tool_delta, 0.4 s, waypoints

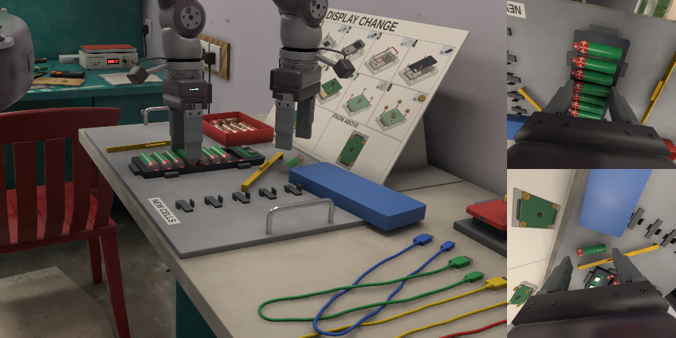R 83 292 1005, 0 100 -1, -46 -1 -89, 74. L -106 322 1005, 4 99 -11, -44 12 89, 64. Base. Camera 363, 1 33 94, 100 -4 0

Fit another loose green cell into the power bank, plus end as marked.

R500500500 L500499514487499501488 B500500500
